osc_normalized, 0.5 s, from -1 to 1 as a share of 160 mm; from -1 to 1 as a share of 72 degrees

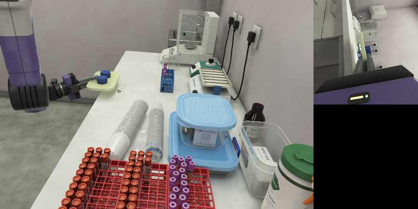R 365 465 51, 78 61 12, -16 0 99, 10. Camera 681 -600 510, -2 88 -47, 100 6 6

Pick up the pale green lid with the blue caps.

[0.006, 0.000, 0.046, 0.000, 0.000, 0.000, 1.00]
